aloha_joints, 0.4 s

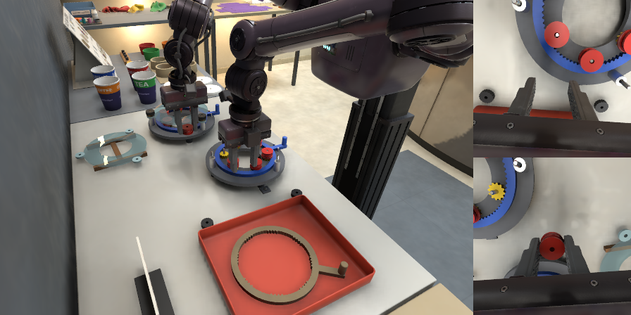R joints 112 19 -120 87 -69 21 66, 532 -98 108, 1 0 -100, 100 0 1, 31. L joints 111 25 -117 106 -68 14 79, 453 91 89, -1 0 -100, -100 -1 1, 43. Torso joints 717. Base. Camera 714 591 519, -35 -73 -59, -90 43 1
[1.944, 0.444, -2.040, 1.843, -1.189, 0.245, 1.373, 0.39, 1.954, 0.338, -2.089, 1.519, -1.202, 0.369, 1.155, 0.28, 0.717, 0.000, 0.000, 0.000]

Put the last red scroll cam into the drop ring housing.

[1.929, 0.429, -2.131, 1.527, -1.176, 0.338, 1.082, 0.39, 1.925, 0.291, -1.993, 1.716, -1.210, 0.285, 1.402, 0.14, 0.718, 0.000, 0.000, 0.000]
